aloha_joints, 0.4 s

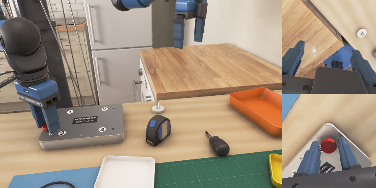R joints -1 9 89 0 -98 -106, 495 -209 64, 0 0 -100, -96 -28 0, 37. L joints 3 29 86 0 -115 -3, 589 246 205, 0 0 -100, 0 -100 0, 94. Torso joints 817. Base. Camera 983 -314 371, -67 58 -47, 67 74 -4
[0.059, 0.497, 1.503, 0.000, -2.001, -0.059, 1.00, -0.013, 0.160, 1.553, 0.003, -1.712, -1.845, 0.39, 0.817, 0.000, 0.000, 0.000]

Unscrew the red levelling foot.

[0.059, 0.498, 1.502, 0.000, -2.000, -0.059, 1.00, -0.015, 0.164, 1.548, -0.002, -1.717, -0.956, 0.39, 0.817, 0.000, 0.000, 0.000]
